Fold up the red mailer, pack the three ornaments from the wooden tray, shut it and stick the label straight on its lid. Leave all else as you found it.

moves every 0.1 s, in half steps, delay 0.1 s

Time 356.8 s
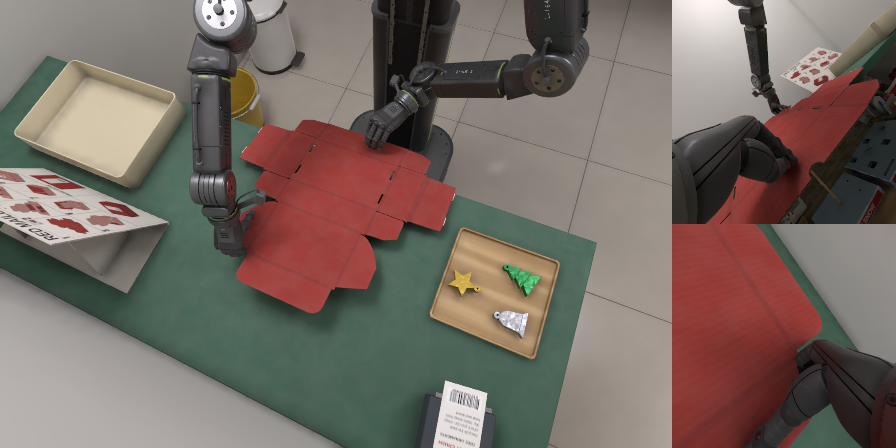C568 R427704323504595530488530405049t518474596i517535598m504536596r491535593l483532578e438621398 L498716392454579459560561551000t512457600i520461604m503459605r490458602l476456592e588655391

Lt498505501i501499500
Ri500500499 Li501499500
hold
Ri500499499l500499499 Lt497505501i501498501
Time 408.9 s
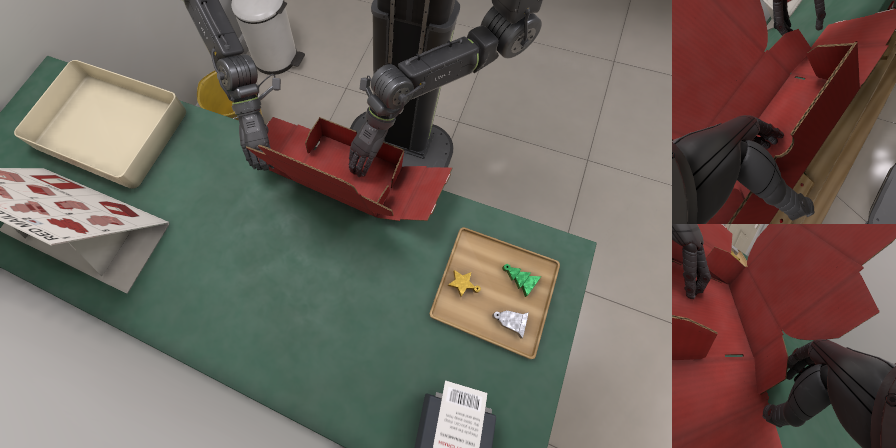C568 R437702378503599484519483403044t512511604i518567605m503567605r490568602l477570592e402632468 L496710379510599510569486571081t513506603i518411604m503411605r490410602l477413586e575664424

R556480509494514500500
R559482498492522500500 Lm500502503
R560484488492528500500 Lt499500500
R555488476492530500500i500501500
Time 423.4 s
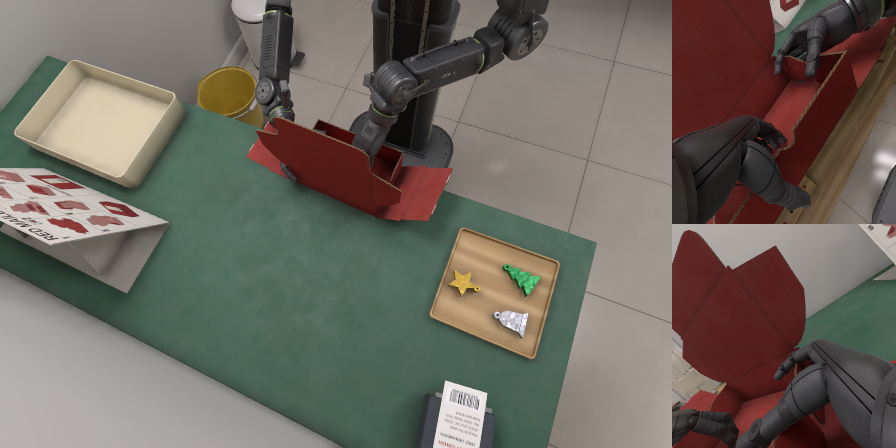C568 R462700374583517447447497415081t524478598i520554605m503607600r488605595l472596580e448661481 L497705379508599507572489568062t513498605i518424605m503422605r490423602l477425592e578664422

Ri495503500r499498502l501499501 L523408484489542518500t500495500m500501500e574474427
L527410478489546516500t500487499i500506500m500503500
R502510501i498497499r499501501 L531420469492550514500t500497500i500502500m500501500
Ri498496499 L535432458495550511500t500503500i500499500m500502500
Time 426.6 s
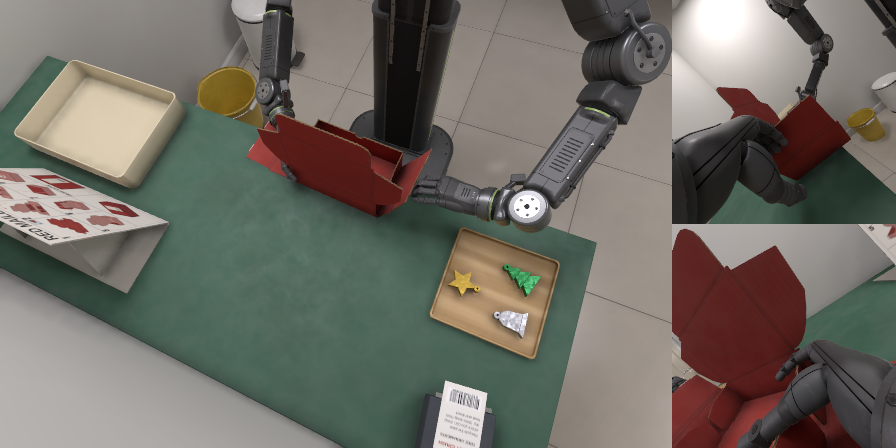C568 R462700374583517447447497415081t523478598i517553605m503608601r488605596l471600576e448661481 L528690341454586522577551462053t513493604i518428605m503429605r490427602l477426592e604635375

L432478535496500491500
L430482536496500491500
L432488535496500491500m500498500
L439494531494500490500
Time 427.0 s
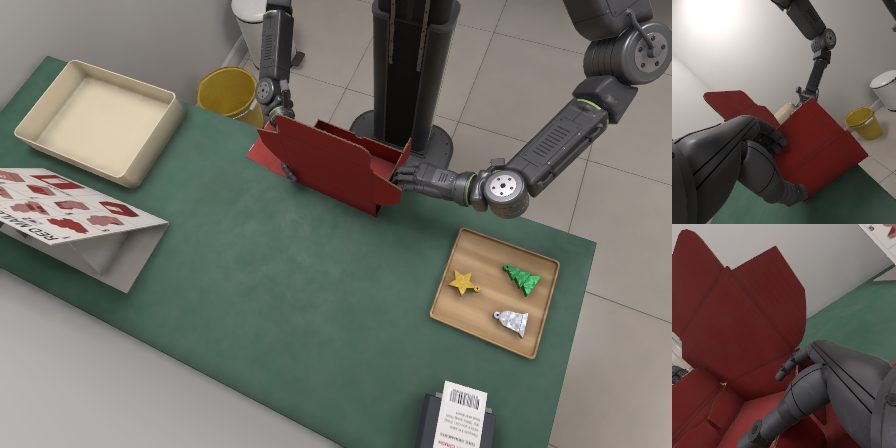C568 R462700374583517447447497415081t523478598i517554605m503608601r488605596l471600576e448661481 L518686347458589520579546461053t513493604i518428605m503429606r490427602l477426592e604635374

L447500527494500490500
L452506524494500490500
L457512521494500490500
Ri500501500r499500500l502496504 L464518519494500490500
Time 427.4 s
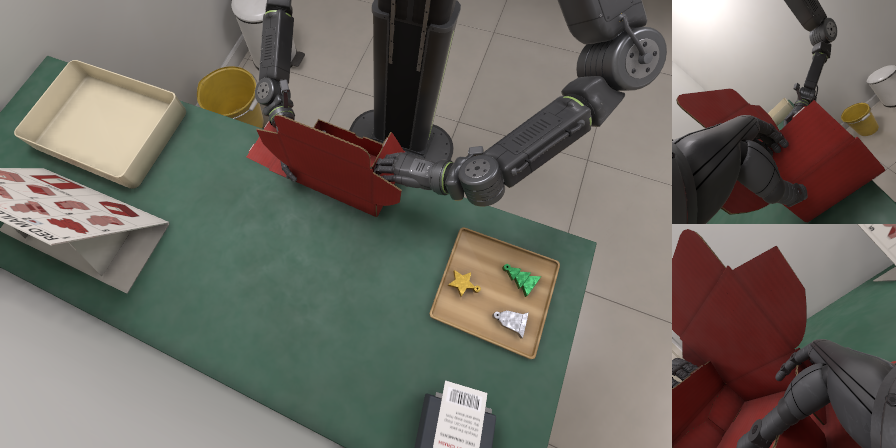C568 R462700374583517447447497415081t523478598i517554605m503608601r488605596l471600576e448661481 L510686351463591518582541460052t513493604i518430605m503428606r490427602l477426592e601636373

Ri501501501r499499500 L468526516494500490500i500497500
Ri501502501 L476534512i500496500
Ri500503501r500498501 L483538508497500495500
Ri498503500r500498501l500499501 L488542505m500499499
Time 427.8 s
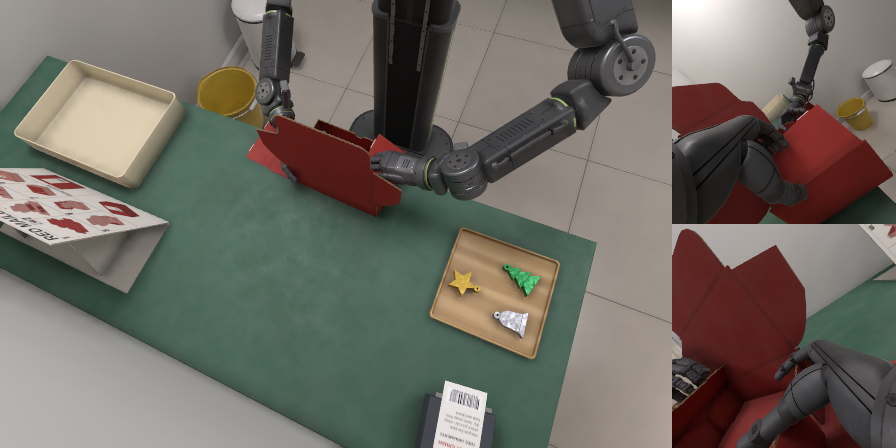C568 R462700374583517447447497415081t524478598i519554606m503608601r487605595l473596580e448661481 L505689354468593515584536459052t513493604i518429605m503428605r490427602l477426592e598638372

Ri497502499r500498502l499499501 L493542502i500498499
L498544501499500498500i500501500
L502540499499500496500m500501500
L505538497498500493500m500502501
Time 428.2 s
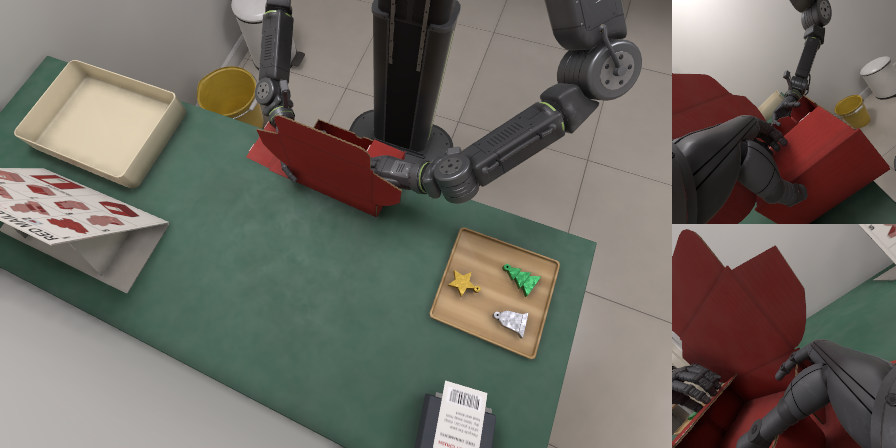C568 R462700374583517447447497415081t524478598i518554605m503608601r487606596l472596580e448661481 L504695355469594515584535458055t513493604i518426605m503425604r490427602l477426592e595641373

L505534495494500490500i500502500m500503501
Ri500501501r501499500l501499500 L507532496492500483500m500504501
Rr502498500l502500500 L505526495492500483500i500503500m500505500
Ri500502502r502497500
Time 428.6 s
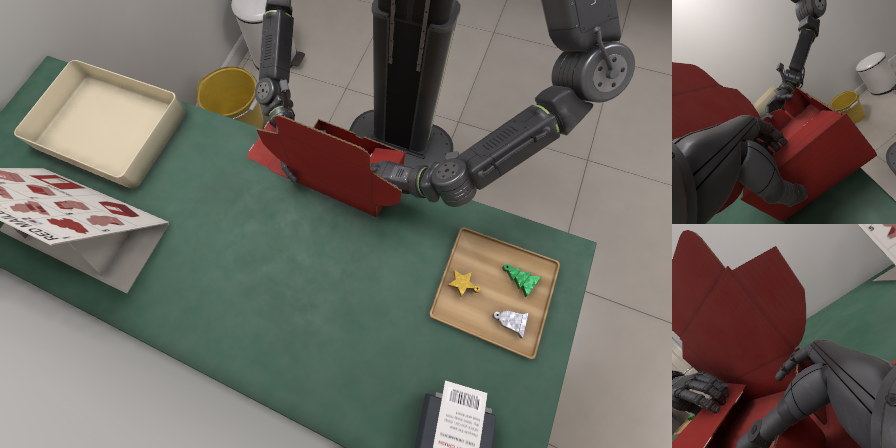C568 R462700374583517447447497415081t524478598i518554605m503608601r487606596l472596580e448661481 L504701354473595513585530458055t513493604i518426605m503426605r490427602l477426592e593642373

Ri498502501 L503508497i500503500
Ri497502500r501498501l501498501 Lm500503500
Ri496500499r500500502l499499500 L501502498
hold
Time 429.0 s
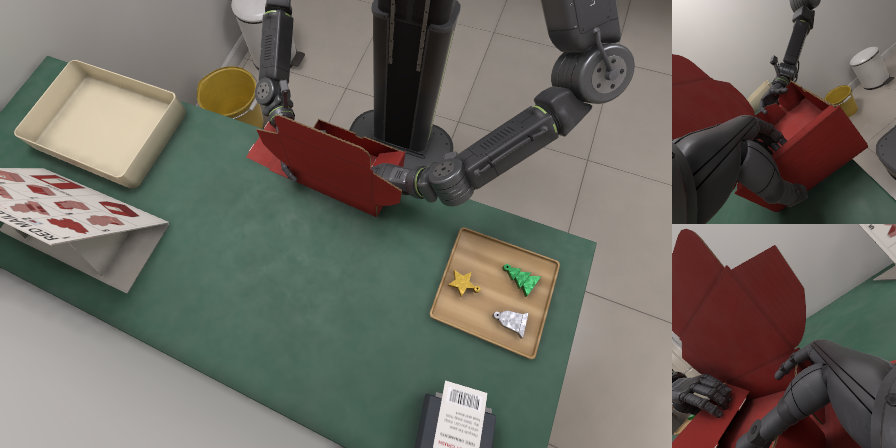C568 R462700374583517447447497415081t524477598i518555606m503608601r489604595l474596580e448661481 L505703354478597511587525457053t513493604i518428605m503428605r490427602l477426592e593641372

hold
hold
hold
L499504498497500495500t500497500m500501500r500503500l500501500
L497506495494502490500t500495500i500501500r500505500l500504500
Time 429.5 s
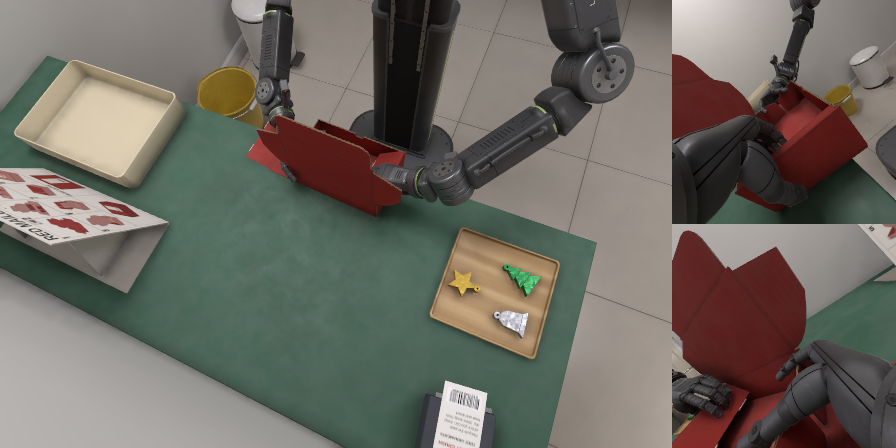C568 R462700374583517447447497415081t524477598i517554606m503608601r488606596l473596579e448661481 L505703354478597511587525457053t513493604i518428605m503428605r490427602l477426592e593641372

L495508495492504485500t500495500m500501500r500505500
Ri501500500r500499500l500500501 L496510493492504483500t500495500m500500501r500501500l500503500
Ri502500499r500498500 L496510493492504483500t500496500m500499500r500499500l500503500
Rr499499499 L496510493492504483500t500496500m500499500l500504500
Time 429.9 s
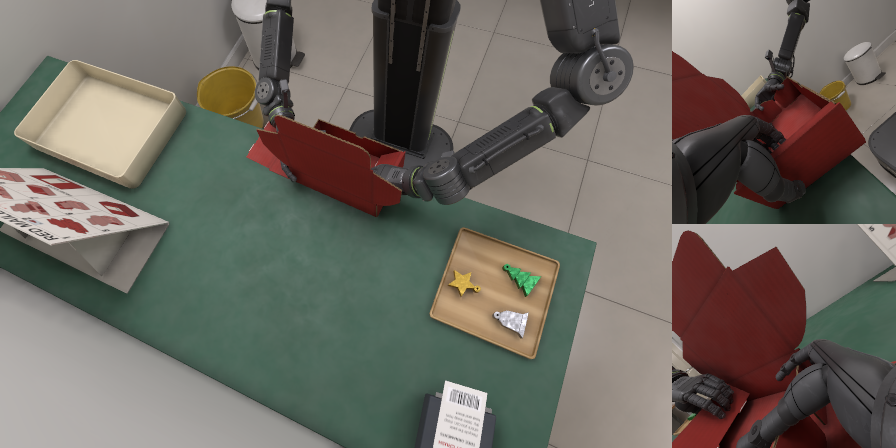C568 R462700374583517447447497415081t524477598i517554606m503608601r488606596l473596579e448661481 L505704353484598508587518455048t513489604i518428605m503428605r490431602l477430592e592641371

Rr499497500 L495510495492506483500t500496500m500500499
Ri499503500l500499501 L495510495492506485500t500496500l500503500
Ri497504500r500498502 L497508495493504488500i500501500l500503500
L499506496t500497500l500503500
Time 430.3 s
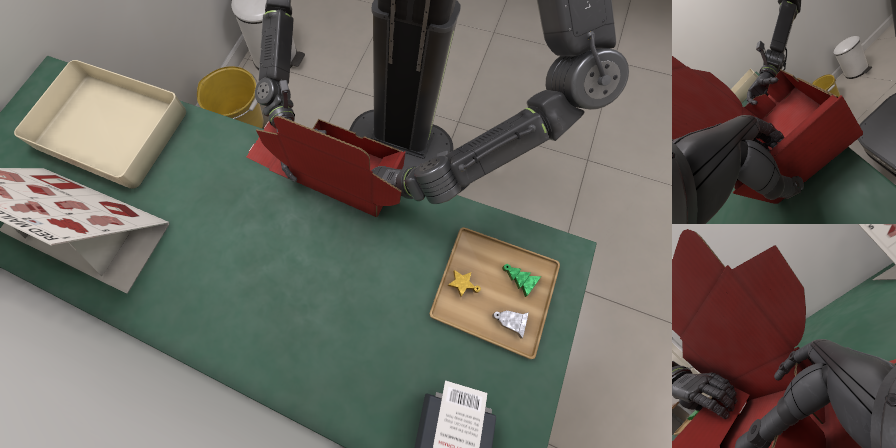C568 R462700374583517447447497415081t525477598i519553605m503608601r487604595l473596580e448661481 L505705352492600504587509452044t513484604i518428605m503427605r490429602l477434592e589640369

L501504496497502495500t500497500l500503500
Ri498500502r501501501 L503504497t500497500l500504500
Ri498498501r502501501l500500499 Lt500497500
Ri498497501l500501498 L505502495499502498500t500497500l500498500
